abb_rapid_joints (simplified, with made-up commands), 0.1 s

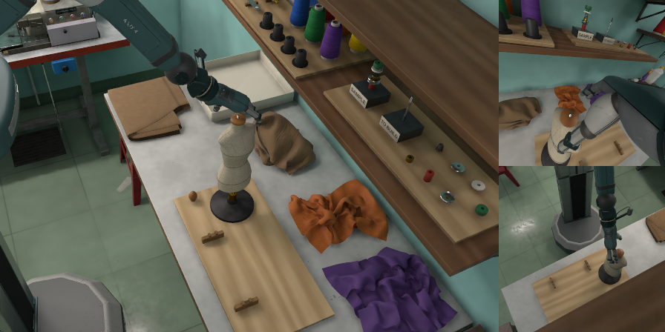R joints 4 40 104 -8 37, 694 -13 418, 23 34 -91, 84 -54 0, 96, tips 16 -13 123, 23 102 126, 6 106 125. Torso joints 968. Camera 410 -994 1317, 22 65 -73, 97 -25 7
MoveAbsJ [4.1,40.1,104.0,-7.6,36.8], v10, fine, tool0;
g_MoveTo 96.0;
Set_thumb [15.5,-12.5,122.8];
Set_index [23.2,101.7,125.6];
Set_middle [6.0,105.6,125.0];
Set_torso [967.7];

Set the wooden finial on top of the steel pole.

MoveAbsJ [4.0,39.8,104.5,-7.9,36.1], v20, fine, tool0;
g_MoveTo 94.5;
Set_thumb [15.5,-3.0,124.3];
Set_index [24.2,97.7,125.6];
Set_middle [6.0,98.1,125.5];
